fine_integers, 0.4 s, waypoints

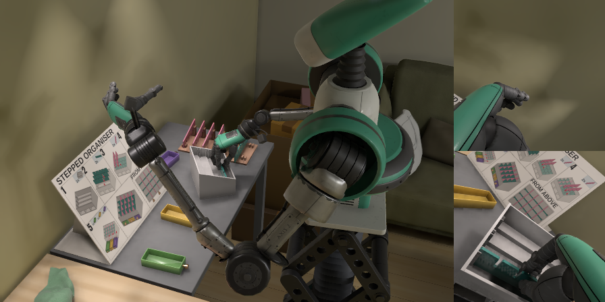R 386 -340 849, 19 9 -98, 90 38 21, 0, tips 15 39 124, 24 53 126, 6 54 125, -10 43 56, -22 41 51. L 500 75 1333, -4 -98 17, -99 7 13, 96, tips 15 12 123, 21 -106 124, 4 -106 125, -13 -107 122, -28 -104 102. Base. Camera 41 1158 1920, 18 -82 -55, -98 -22 1
38559,-33967,84934,16616,25164,2705,0,1532,3884,12427,2417,5290,12635,648,5417,12547,-1031,4282,5624,-2187,4139,5119,50008,7495,133323,11042,-10119,11478,9600,1505,1196,12310,2111,-10563,12425,398,-10617,12531,-1256,-10692,12153,-2812,-10438,10221,0,0,0

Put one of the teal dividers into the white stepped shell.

38353,-34037,85250,16632,25189,2680,607,1498,3469,12423,2413,5682,12585,562,5807,12522,-1045,4312,5609,-2129,4088,5165,50042,7490,133302,11044,-10115,11476,9600,1503,1195,12310,2112,-10563,12425,398,-10616,12531,-1257,-10692,12153,-2813,-10438,10222,-2,1,-1
